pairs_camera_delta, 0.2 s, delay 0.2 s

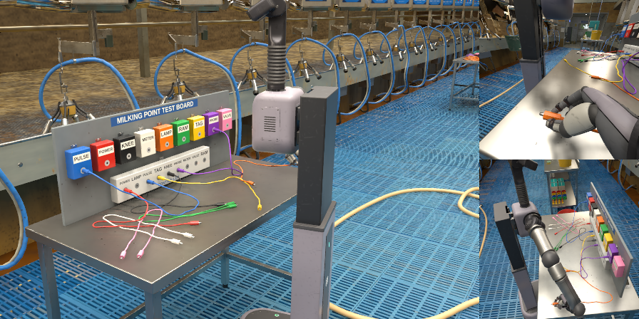R 285 25 2233, 53 81 -24, -66 22 -72, 3, tips 12 27 104, 15 49 106, 5 37 56, -8 34 51. Base. Camera 1530, 0 -95 -30

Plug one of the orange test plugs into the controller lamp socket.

position x=+0 y=-7 z=-2 rotation rx=+0.0 ry=+0.2 rz=-0.3 grip=-3 thumb thumb_x=+2 thumb_y=+12 thumb_z=-3 index index_x=+1 index_y=-13 index_z=-5 middle middle_x=+0 middle_y=+1 middle_z=-3 ring ring_x=+0 ring_y=+1 ring_z=-3 | base forward=+0 left=+0 turn_left=+0.0
